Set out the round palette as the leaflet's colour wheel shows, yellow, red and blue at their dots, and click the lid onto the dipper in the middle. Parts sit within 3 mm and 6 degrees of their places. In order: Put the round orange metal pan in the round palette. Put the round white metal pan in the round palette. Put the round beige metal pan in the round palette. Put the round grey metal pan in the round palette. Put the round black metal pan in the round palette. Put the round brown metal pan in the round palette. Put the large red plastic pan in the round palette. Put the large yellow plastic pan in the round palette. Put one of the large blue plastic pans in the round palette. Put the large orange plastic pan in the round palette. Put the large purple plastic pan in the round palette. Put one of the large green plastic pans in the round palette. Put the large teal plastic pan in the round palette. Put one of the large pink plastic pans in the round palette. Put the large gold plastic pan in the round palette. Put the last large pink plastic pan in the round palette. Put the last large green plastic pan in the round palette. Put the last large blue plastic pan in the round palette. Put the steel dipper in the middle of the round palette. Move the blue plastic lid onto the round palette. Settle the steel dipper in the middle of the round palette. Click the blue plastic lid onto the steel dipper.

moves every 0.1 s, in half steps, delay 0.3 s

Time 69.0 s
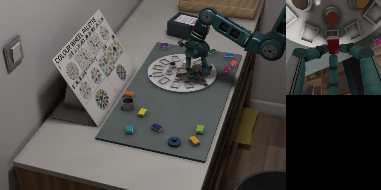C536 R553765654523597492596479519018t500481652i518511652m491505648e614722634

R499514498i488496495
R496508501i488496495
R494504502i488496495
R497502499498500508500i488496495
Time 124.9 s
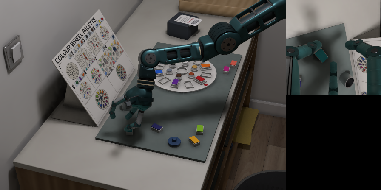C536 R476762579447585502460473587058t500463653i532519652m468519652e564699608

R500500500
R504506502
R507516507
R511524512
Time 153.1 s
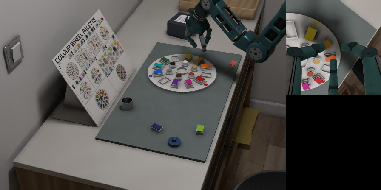C536 R556753695520596518593487464039t500472652i523514652m476514652e606732645

R500460500e502458499
R500476500e505466497
hold
hold
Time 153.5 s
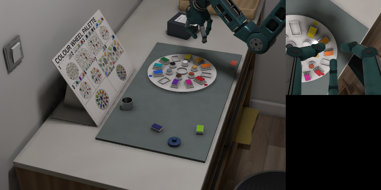C536 R556743695520596518593487464039t500472652i523514652m476514652e606722646

hold
hold
hold
R512508497503496498500t500499500i502501500m498501500
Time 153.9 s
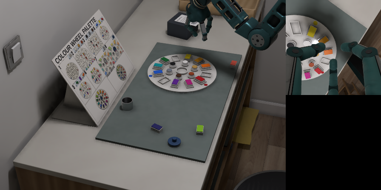C536 R556741695520596518593487464039t500472652i523514652m476514652e606718645

R527518494508490494500
R541528489512484492500
R550536488515480490500
R556540486518476488500
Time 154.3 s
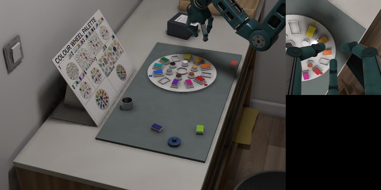C536 R557742695521596519593487465039t500472652i524514652m476514652e607718644

R559540487517474486500
R559540487517476486500
R558540489519476485500
R557540488519476485500
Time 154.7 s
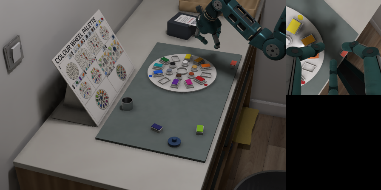C536 R567749693524591533596483478042t500471652i525515652m474515652e619723636

R553538488517478486500
R544532490514480488500
R533524492510484490500
R519512496
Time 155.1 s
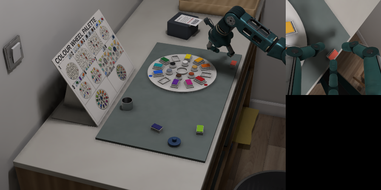C536 R581758690526582551596473495042t500471652i525515652m474515652e634726625

R506504498502498499500
hold
hold
R507510503
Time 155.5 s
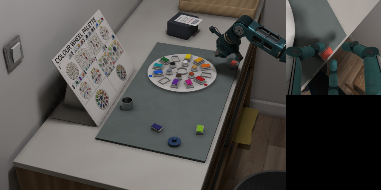C536 R588762689525577559595468501042t500471652i525515652m474515652e643725619

R514522503
R517526500
R514526500
R508522502
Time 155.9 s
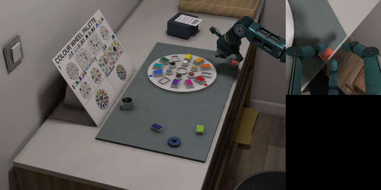C536 R588764689525577559595468502042t500471652i525515652m474515652e644725619

R503520501
R500516500
R500512500
hold
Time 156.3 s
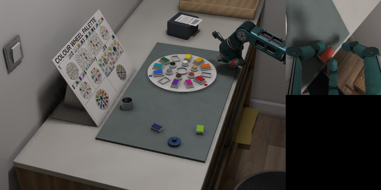C536 R591769690525577559595468501042t500471652i525515652m474515652e646725617

hold
hold
R502500499t500505500i496497500m504497500
Rt500510500i491495500m509495500
Rt500502499i497498499m503498499
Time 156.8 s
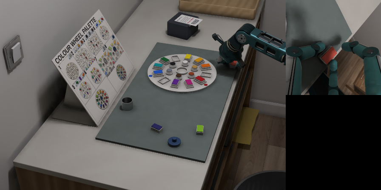C536 R591771690525577559595468501042t500471652i525515652m474515652e646725616

Rt500505498i492495497m508495497
Rt500503500i497499500m503498500
Rt500502501m502499501
Rt500498501i503502501m498501501
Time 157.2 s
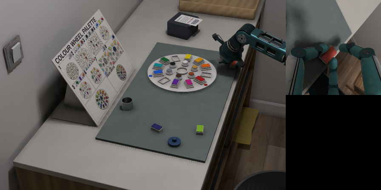C536 R591771689525577559595468502030t500477652i520511652m480512652e646725616

Rt500501499i498499499m503498498
Rt500505497i494496496m508496496
R498498501
R494480502t500504498i496498498m505497498
R488462503501494497500t500505499i498499500m505497498
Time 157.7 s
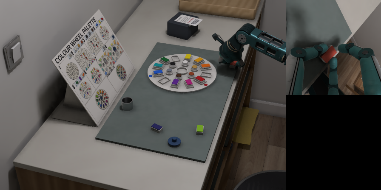C536 R591771689525577559595468502027t500477652i518510652m481511652e646725616

R474464501499480491500
R460472498497466488500m506497498
R460478491497460485500t500506498i498499499m507496497
R467480484497456485500t500507497i497498498m509495496
